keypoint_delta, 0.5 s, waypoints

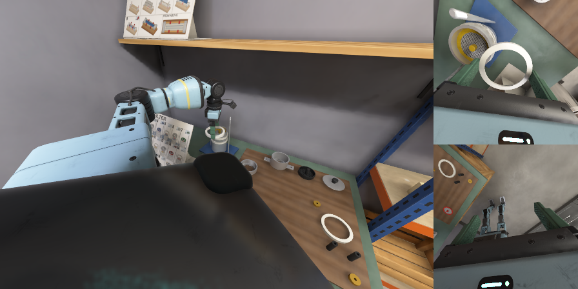R 460 117 -151, 1 100 0, 44 -1 -90, 110. L -9 395 621, 0 100 0, -16 0 -99, 99. Base. Head 64 38. Camera 599, 0 62 79, 100 0 0

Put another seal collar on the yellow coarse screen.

R500500500 L522510575501499509498499493 B500500500 E500500
